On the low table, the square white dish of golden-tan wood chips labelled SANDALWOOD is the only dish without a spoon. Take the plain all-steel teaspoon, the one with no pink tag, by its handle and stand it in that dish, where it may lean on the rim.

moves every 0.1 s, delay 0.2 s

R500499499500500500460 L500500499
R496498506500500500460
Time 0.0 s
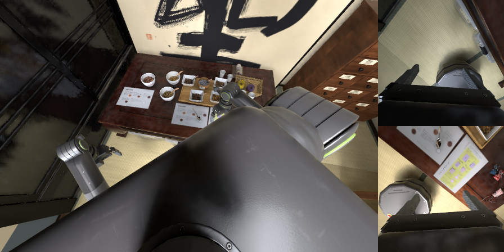C564 R544663342500600500583500556110e595615291 L398663278500600500583500556110e434632219

R490497516499501499460
R484496526498502498500
R480494533497503498460
R478494537497504498460
R477493540497504497460 L500499499
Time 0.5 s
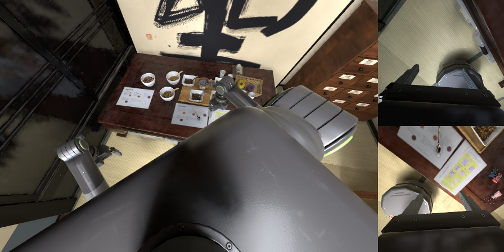C564 R539662351502600497584500554085e589617298 L398663278500600500583500556110e434632219

R476493540496504497471
R476493540496505498500
R476493540496505498500
R476493540496504497500
R477493538497503497500
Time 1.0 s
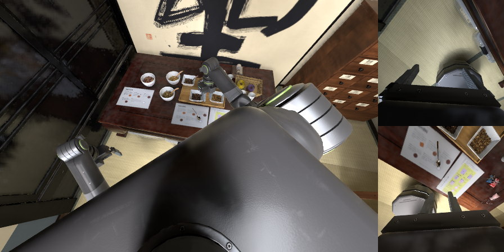C564 R526659374505599488588501547034e567617319 L398663278500600500583500556110e434632219

R479493535498503498500
R482494531498503499500
R485495525499502499500
R491496515500501499500
hold
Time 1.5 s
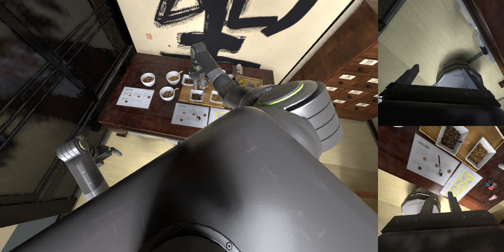C564 R514656394508598481591500541034e544606337 L398663278500600500583500556110e435632219

hold
hold
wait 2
R500498498
hold
hold
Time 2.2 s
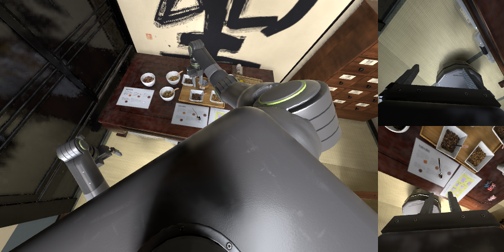C564 R513655396509598481591500541034e540603341 L399663278500600500583500556110e435632219

hold
R500500499 L500501499
R500503499e498503501 L500504499e499504501
R500507499e498508501 L500508499e498509501
R500511499e498512501 L500512499e498513502
R500515499e498515501 L500515500e498516502
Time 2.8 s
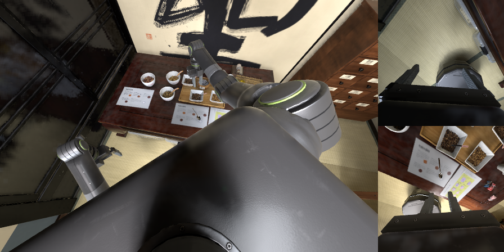C564 R513655396509598481591500541034e540603341 L398663278500600500583500556110e435632219

R500518499e498518501 L500519500e499519501
R500522499e498520501 L500522499e499520500
R500525499e497520500 L500525499e500521500
R500523499e497520500 L500524499e500520500
R500519499e498519501 L500521499e499520501
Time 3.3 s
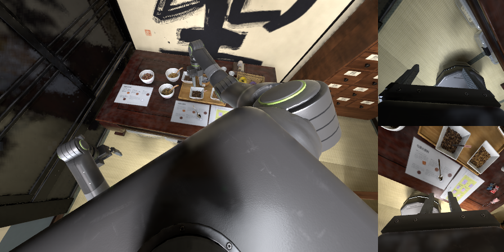C564 R513656396509598481591500541034e540603340 L398663278500600500583500556110e435632219

R500518498e498519501 L500519499e499520501
R500518499e498519501 L500519499e499520501
R500519499e498519501 L500520499e499520501
R500520499e498519501 L500521499e499520501
R500519499e498519501 L500519499e499520501
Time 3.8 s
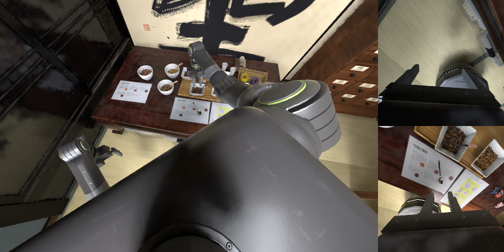C564 R513657396509598481591500541034e540603340 L398664278500600500583500556110e435633219

R500519499e498519501 L500519499e499520501
R500518499e498519501 L500519500e499520501
R500519499e498519501 L500521500e499520501
R500519499e498519501 L500520499e499520501
R500518499e498519501 L500518499e499520501
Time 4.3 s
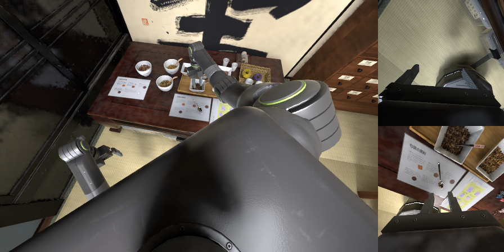C564 R513657396509598481591500541034e540603340 L398664278500600500583500556110e435633219

R500518499e498519501 L500519499e499520501
R500518499e498519501 L500519500e499520501
R500519499e498519501 L500520499e499520501
R500520499e498519501 L500520499e499520501
R500520499e498519501 L500520499e499520501
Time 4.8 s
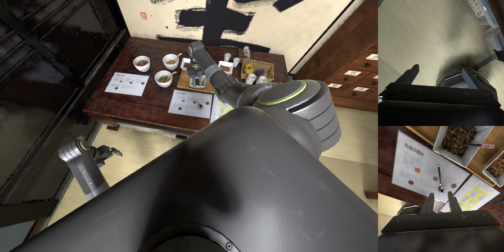C564 R513657396509598481591500541034e540603341 L398664278500600500583500556110e435633219

R500519499e498519501 L500520500e499520501
R500518499e499519501 L500519500e499520501
R500518499e498519501 L500519500e499520501
R500519499e498519501 L500519499e499520501
R500518499e499519501 L500519499e499520501
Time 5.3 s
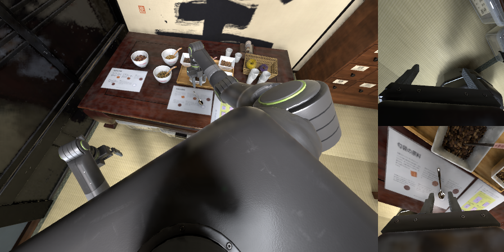C564 R513657396509598481591500541034e540603341 L398664278500600500583500556110e435632219

R500519499e499519501 L500520499e499520501
R500519499e498519501 L500520500e500520501
R500518499e499519501 L500518500e499520501
R500514500e499518501 L500515500e498520502
R500510500e500515502 L500511499e498517502
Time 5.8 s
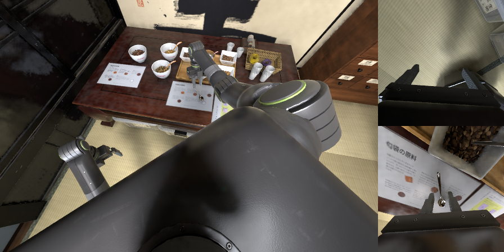C564 R513657396509598481591500541034e540603341 L398664278500600500583500556110e435632219

R500505500e499509501 L500507499e499510501
R500502499
hold
hold
hold
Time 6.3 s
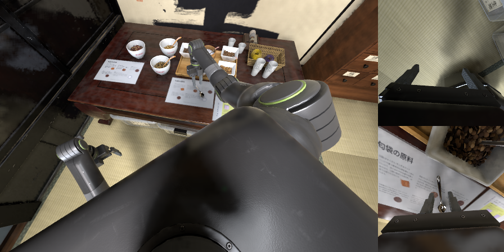C564 R513655396509598481591500541034e540603341 L398662278500600500583500556110e434632219

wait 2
R500501499
R500503500
R499504500
R498504500
R499505499
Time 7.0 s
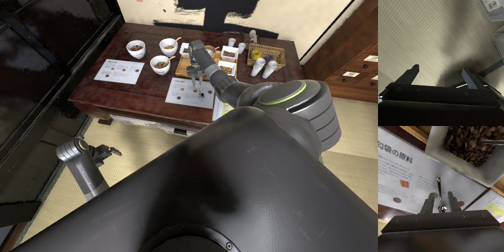C564 R513656396509598481591500541034e540603341 L398663278500600500583500556110e434632219

R500505499
R500504500
R499504500
R499504499
R500504499
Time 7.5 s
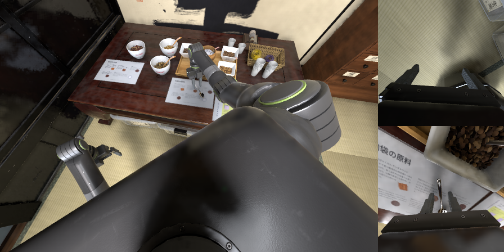C564 R512659397509598481591500541034e539603341 L398663278500600500583500556110e434632219

R501505499
R500505500
R500499499
hold
hold
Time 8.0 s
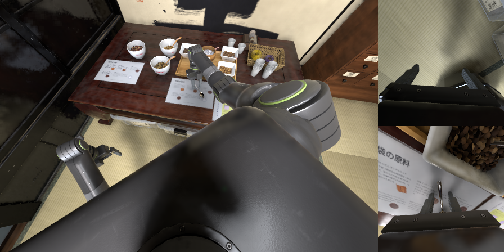C564 R512661397509598481591500541034e538603341 L398663278500600500583500556110e434632220

hold
hold
hold
R500499500500500500466
hold
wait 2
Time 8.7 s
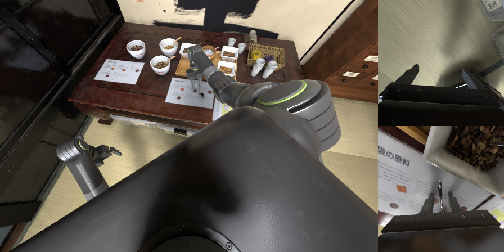C564 R512661397509598481591500541034e538603341 L398663278500600500583500556110e434632219

hold
hold
hold
hold
R500498499
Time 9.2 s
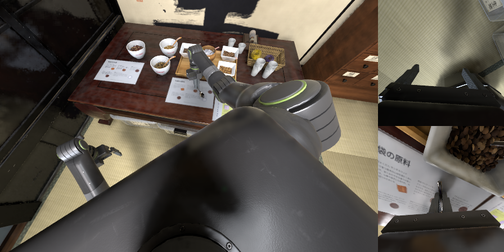C564 R512661397509598481591500541007e538603341 L398663278500600500583500556110e434632219

R501487499
R501473500
R503461503502502501500
R506455506504504502500
R513455513507505503500
R520458521509507503500
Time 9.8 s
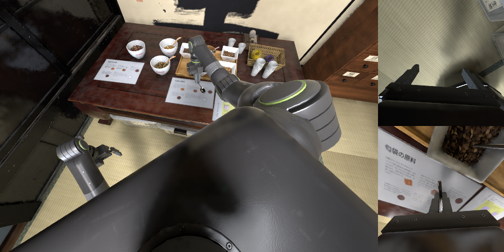C564 R513648398507598484592500539007e541602342 L398663278500600500583500556110e434632219

R526465527511509504500
R530471531512509504500
R534477534513509504500
R535482536514510503500
R536487537514510502500
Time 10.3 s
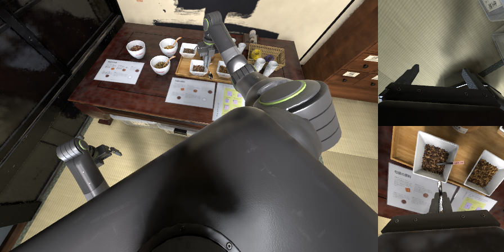C564 R526629412499600503597500525007e556594346 L398663278500600500583500556110e434632219

R537491538514509502500
R538494538514509501500
R538498537514509501500
R537502536513509500500
R534505533511508500500
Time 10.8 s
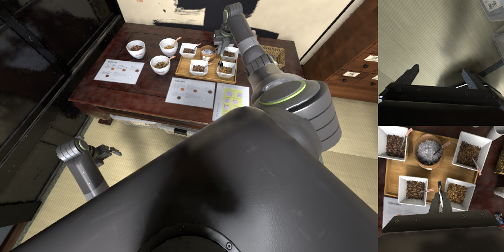C564 R547624433498596528600500506007e567585348 L398663278500600500583500556110e434632219

R527508525509505500500
R519510518507503499500
R510507509504502499500
R502502502
R499500499
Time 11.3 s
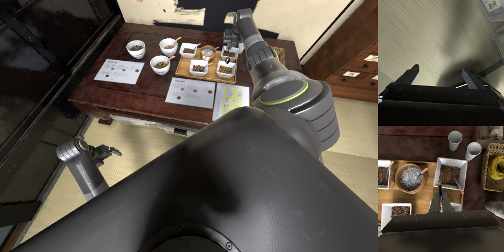C564 R562628448502590544600500495007e567580351 L398663278500600500583500556110e434632219

hold
hold
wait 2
R499498498
hold
hold
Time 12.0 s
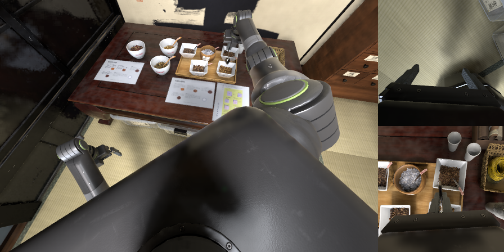C564 R562629448502590544600500495007e567580351 L398663278500600500583500556110e434632219

hold
R500505500
R500512501
R499516500
R500516499499501499500
R500516498
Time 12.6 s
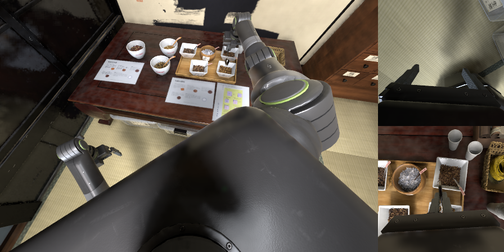C564 R562632449502590544600500495007e565580351 L398663278500600500583500556110e434632219

R499514495500500500500
R499512492
R499509491
R499507490
R499506490
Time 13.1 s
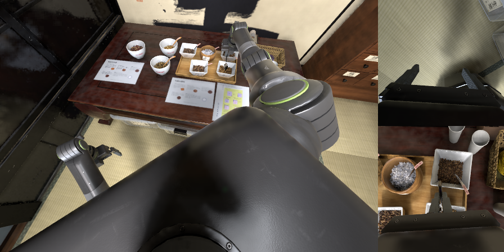C564 R562641447503590543600500495007e563583351 L398663278500600500583500556110e434632219

R500504492
R500503493
hold
hold
hold
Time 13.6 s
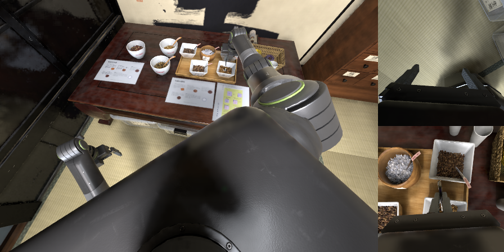C564 R562644443503590543600500495007e567588347 L398663278500600500583500556110e434632219

hold
hold
hold
hold
hold
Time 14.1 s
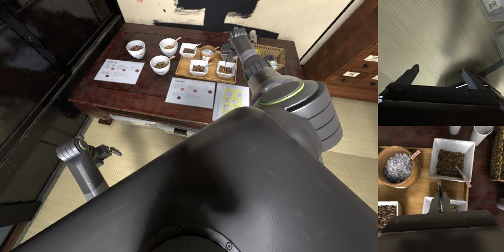C564 R562644443502590543600500495007e567588347 L398663278500600500583500556110e434632219

R500499500501500500540
R500499500501500500540
R500499499500500500540
R500498498500500500540
R500498499500500500540
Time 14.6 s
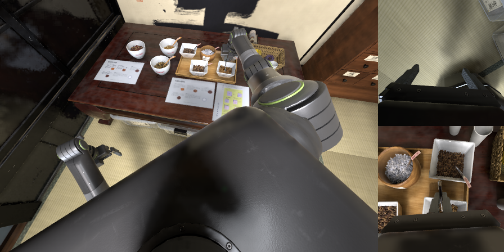C564 R562645443502590544600500495007e567588347 L398663278500600500583500556110e434632219

R501498499500500500537
R500498499
hold
hold
hold
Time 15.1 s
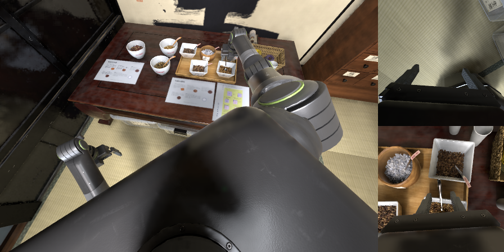C564 R562644443502590543600500495047e567588347 L398663278500600500583500556110e434632219

R499491498
R499477497
R500464493
R499457487
R498457481
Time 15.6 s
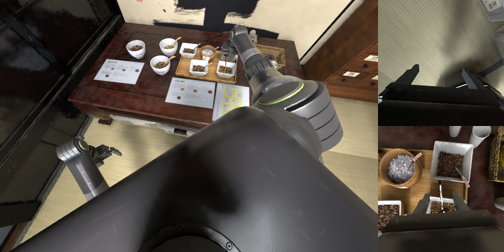C564 R562640443502590543600500495058e569588346 L398663278500600500583500556110e434632219

R497460476
R497466474
R497474476
R498484483
R499493492
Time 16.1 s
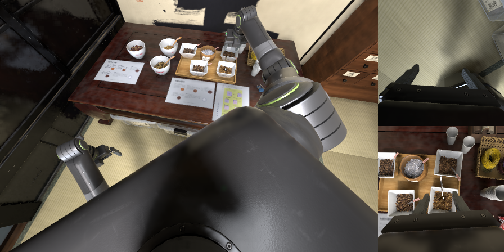C564 R561620434503590544600500495058e584584341 L398663278500600500583500556110e434632219

hold
hold
hold
hold
hold
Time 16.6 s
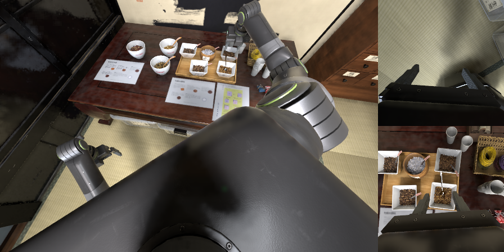C564 R560615428502590543600500495058e588582339 L398663278500600500583500556110e434632219

hold
hold
hold
hold
hold
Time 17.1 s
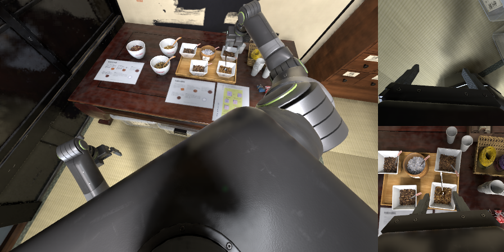C564 R560615428502590543600500495058e588582339 L398663278500600500583500556110e434632219

hold
hold
hold
hold
hold
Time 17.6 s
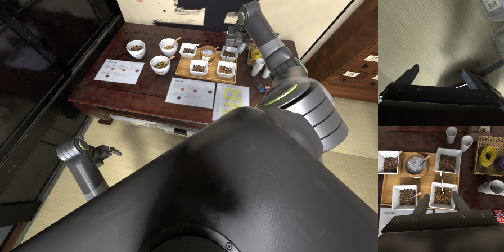C564 R560615428502590543600500495058e588582339 L398663278500600500583500556110e434632219

hold
hold
hold
hold
hold
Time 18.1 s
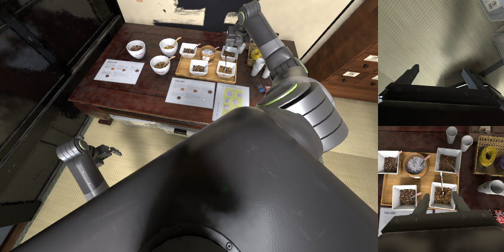C564 R560615428502590543600500495058e588582339 L398663278500600500583500556110e434632219

done
